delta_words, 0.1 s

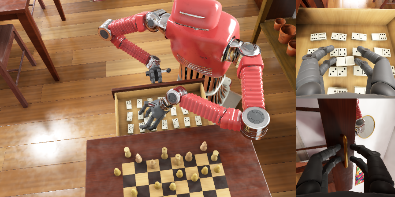R -16 1143 891, 10 -34 -94, -4 -94 33, 21, tips 19 -19 147, 18 19 147, -18 19 147, -18 -19 147. L -83 1140 669, -64 77 -5, -8 0 100, 57, tips 18 36 147, 18 -37 146, -18 -32 146, -18 32 146. Camera 1172, -5 82 57, 100 6 0

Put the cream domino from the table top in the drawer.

R right 0 open 1t500499500i500499500m500500500r500501500 L up 24 open 1t500500500i500500500m500505500r500495500
